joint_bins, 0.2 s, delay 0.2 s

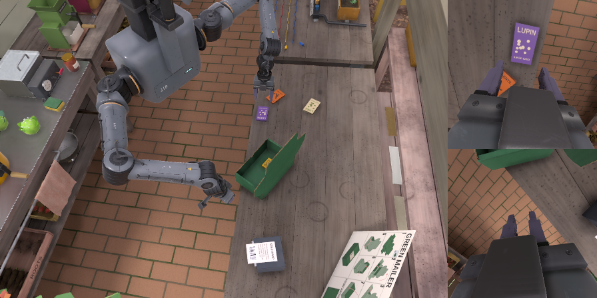R joints 94 36 -113 92 -58 12 53, 519 -157 132, -2 26 -97, 100 8 0, 26. L joints 76 96 -109 137 -55 -19 66, 244 361 92, 10 -14 -98, -83 -56 0, 68. Torso joints 515. Base. Camera 995 -475 1408, -43 31 -85, 69 72 -9

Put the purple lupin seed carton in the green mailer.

128 128 128 128 128 128 128 70 125 123 126 125 133 125 128 193 128 128 128 128
